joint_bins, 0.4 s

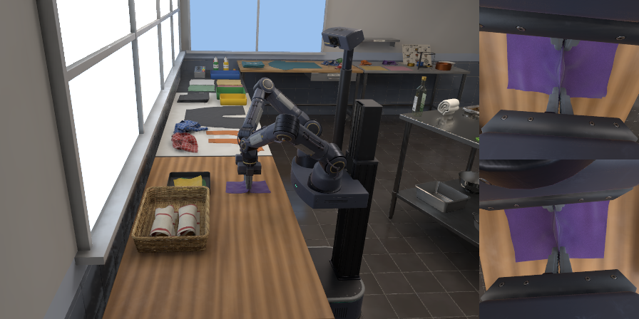R joints 0 48 31 106 -46 43 -31, 424 1 33, 0 22 -98, 100 2 0, 3. L joints 13 48 42 109 -60 59 -25, 421 92 31, 0 0 -100, -100 -1 0, 3. Torso joints 490. Base. Camera 616 1813 905, -8 -92 -39, -100 8 2

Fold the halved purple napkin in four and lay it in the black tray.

129 122 133 127 134 135 125 7 128 121 133 127 136 134 123 5 128 128 128 128
